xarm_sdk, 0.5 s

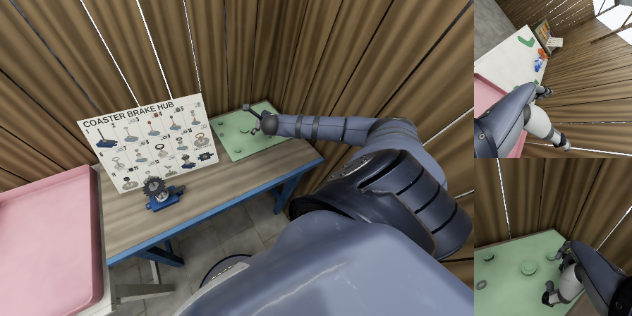R 529 -462 945, 43 9 -90, 43 -90 12, 31, tips 16 15 107, 16 78 107, 7 44 74, -10 40 66, -22 39 60. L 476 444 1339, 100 1 7, -2 -92 40, 96, tips 15 12 123, 21 -106 124, 4 -106 125, -13 -107 122, -28 -104 102. Base. Head -36 55. Camera 109 -43 1519, 47 -34 -82, -59 -80 0
right.set_servo_cartesian([529.1, -461.8, 944.9, 172.6, -25.2, 28.6])
right.set_gripper_position(272)
right.move_thumb(16.0, 15.3, 107.1)
right.move_index(16.2, 78.3, 107.5)
right.move_middle(6.7, 43.7, 74.3)
right.move_ring(-10.0, 40.1, 66.2)
right.move_little(-21.5, 39.0, 59.8)
left.set_servo_cartesian([476.4, 443.5, 1338.6, 80.1, -66.2, 99.5])
left.set_gripper_position(850)
left.move_thumb(15.0, 12.0, 123.1)
left.move_index(21.1, -105.7, 124.2)
left.move_middle(4.0, -106.2, 125.3)
left.move_ring(-12.6, -106.9, 121.5)
left.move_little(-28.2, -104.4, 102.2)
base.move(0.0, 0.0, 0.0)
head.move(-36.4, 54.6)

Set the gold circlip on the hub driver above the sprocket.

right.set_servo_cartesian([535.8, -570.0, 925.4, 176.9, -30.2, 6.9])
right.move_thumb(15.9, 15.1, 106.9)
right.move_index(16.3, 78.5, 107.5)
right.move_middle(6.7, 43.7, 74.4)
right.move_ring(-10.1, 39.5, 66.1)
right.move_little(-21.2, 39.0, 60.3)
left.set_servo_cartesian([476.4, 443.6, 1338.5, 80.1, -66.1, 99.5])
base.move(-0.1, -0.1, 0.0)
head.move(-36.3, 54.6)
